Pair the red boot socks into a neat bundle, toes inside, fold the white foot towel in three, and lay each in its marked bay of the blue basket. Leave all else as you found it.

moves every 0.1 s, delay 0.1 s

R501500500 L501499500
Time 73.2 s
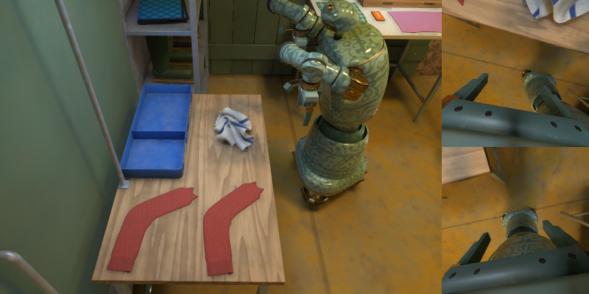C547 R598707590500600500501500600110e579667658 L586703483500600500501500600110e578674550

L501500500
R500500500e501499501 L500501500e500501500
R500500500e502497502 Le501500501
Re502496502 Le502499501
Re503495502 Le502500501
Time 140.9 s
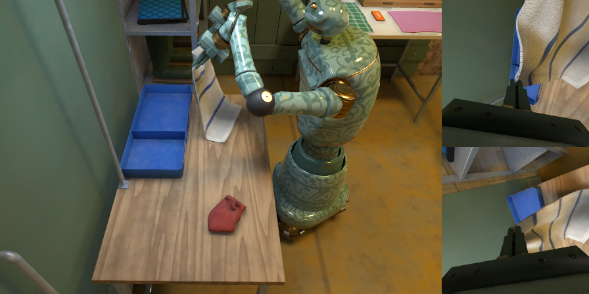C547 R488662563431573503572569489003e565622622 L482662510431572503572569489003e538658449

R486456502503497509500 L493454497503497509500
R490459501501499508500 L492456498501499509500
R492463500500499508500 L492460498500500508500
R494470501500500506500e499500499 L494468499500500506500
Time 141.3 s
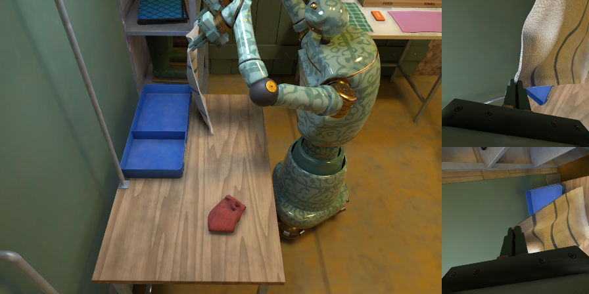C547 R480643564422563502563578499003e567619620 L479643509422563502563578499003e539650452

R497480501500500504500e497502500 L497480500500500504500e499496507
R498491500 L498490500
L499497499
R501499500500500501500 L501499500500500501500
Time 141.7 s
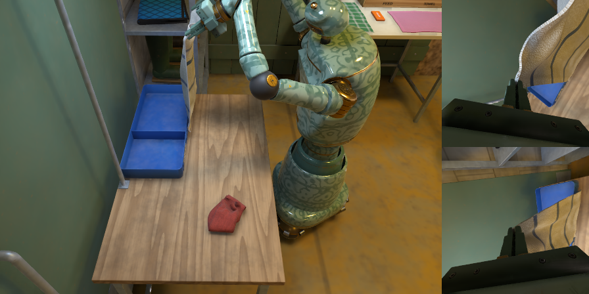C547 R478634564418558502558582499003e566619619 L477633509419558502558581499003e540647455

L502499500
R501499500
hold
hold
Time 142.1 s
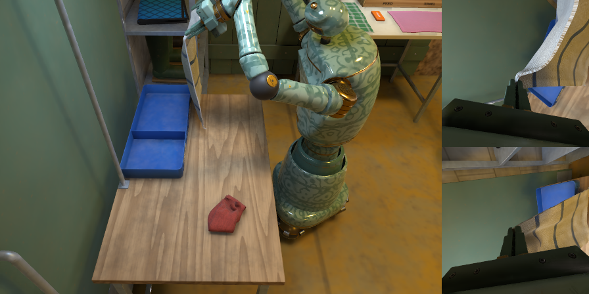C547 R478634564418557502557582499003e567619619 L477633509418557502557582499003e540647455

hold
hold
hold
hold
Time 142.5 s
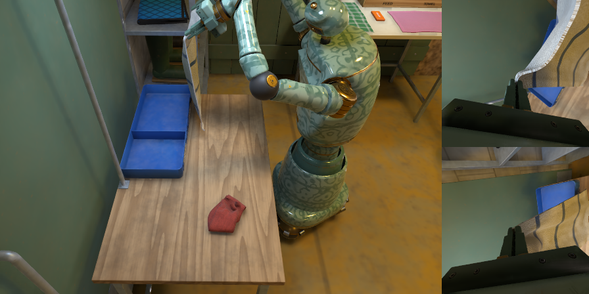C547 R478634564418557502557582499003e567619619 L477633508418558502558582499003e540647455

hold
hold
hold
hold
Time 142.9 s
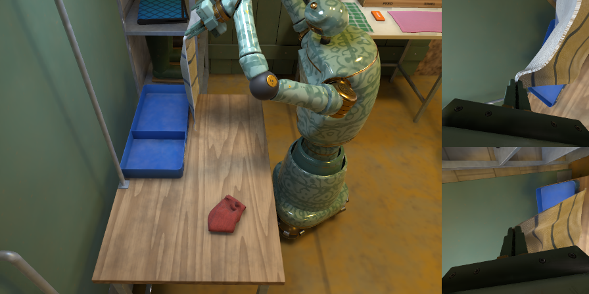C547 R478634564418557502557582499003e567619619 L477633508418558502558582499003e540647455

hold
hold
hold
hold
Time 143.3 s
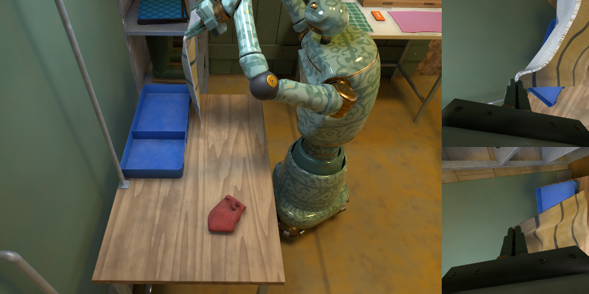C547 R478634564418557502557582499003e567619619 L477633508418558502558582499003e540647455

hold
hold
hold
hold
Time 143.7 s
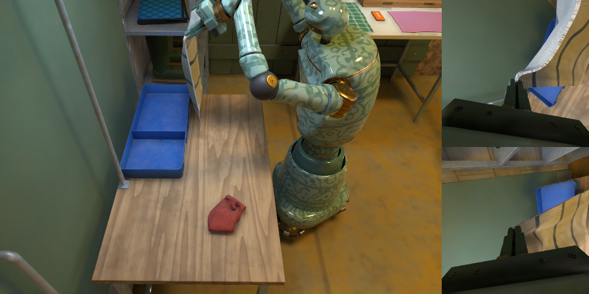C547 R478634564418557502557582499003e567619619 L477633508418558502558582499003e540647455

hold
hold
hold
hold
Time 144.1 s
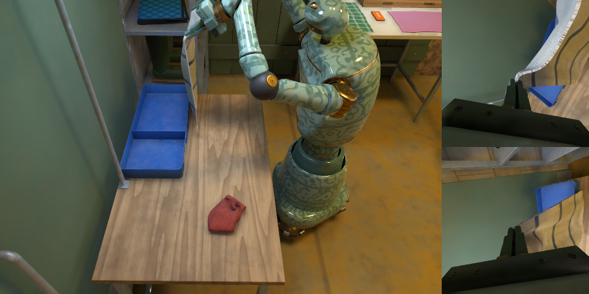C547 R478634564418557502557582499003e567619619 L477633508418558502558582499003e540647455

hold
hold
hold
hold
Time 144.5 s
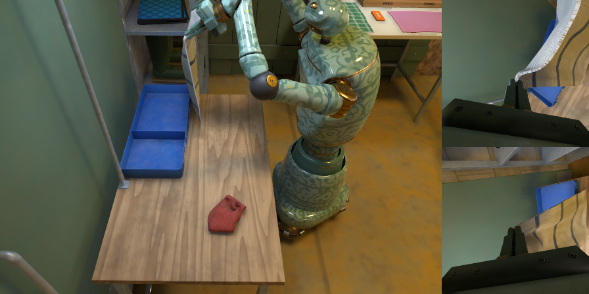C547 R478634564418557502557582499003e567619619 L477633508418558502558582499003e540647455

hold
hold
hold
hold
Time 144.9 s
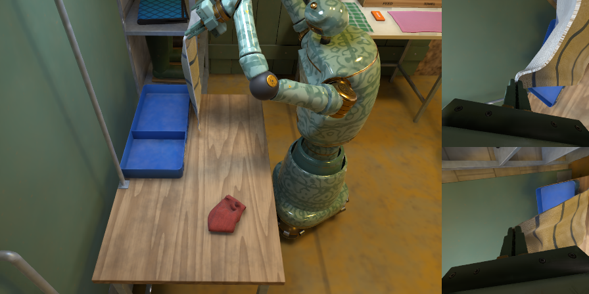C547 R478634564418557502557582499003e567619619 L477633508418558502558582499003e540647455

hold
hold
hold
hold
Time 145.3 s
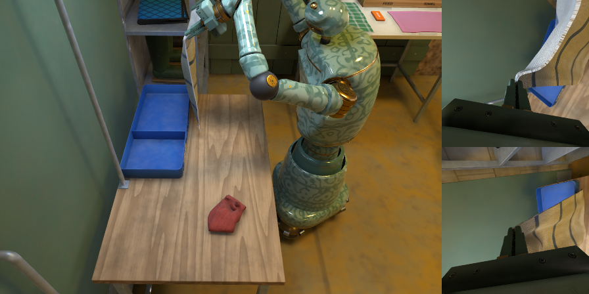C547 R478634564418557502557582499003e567619619 L477633508418558502558582499003e540647455

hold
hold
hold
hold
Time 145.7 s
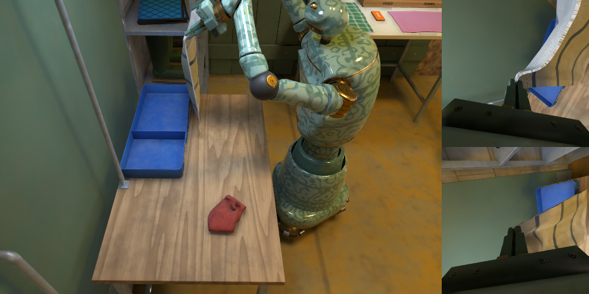C547 R478634564418557502557582499003e567619619 L477633508418558502558582499003e540647455

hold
R507507500500500499500 L506507500500500499500
R514516500500500498500 L514516500500500498500
R527525501500500494500e502505513 L527526500500499494500
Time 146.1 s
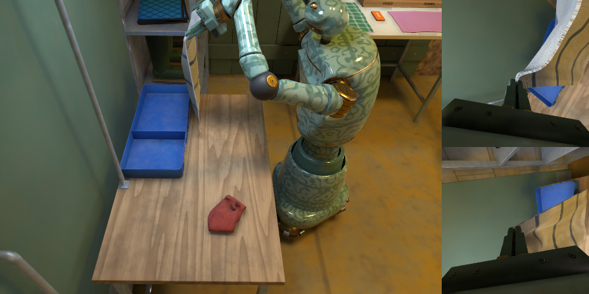C547 R478635564418558502558582499003e567619620 L477633508418558502558582499003e540648454

R539533501500500489500e501508516 L538534500500499489500
R547539501500500485500 L546539500500500484500
R550541501501500482500 L550540500500500481500
R550542501501500480500 L550542499501500479500
